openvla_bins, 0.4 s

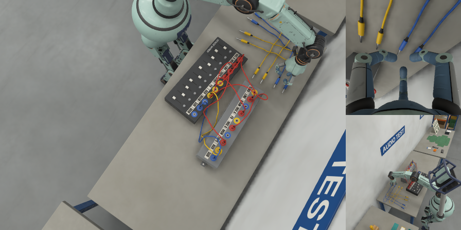R 560 -193 1289, -11 36 93, 82 56 -12, 31, tips 0 -23 133, 20 11 133, -20 12 133. Base. Camera 2143, 0 -21 -98

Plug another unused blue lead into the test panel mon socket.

125 139 143 127 127 127 54 128 128 128 128 128 128 128 128 128 128 128 128
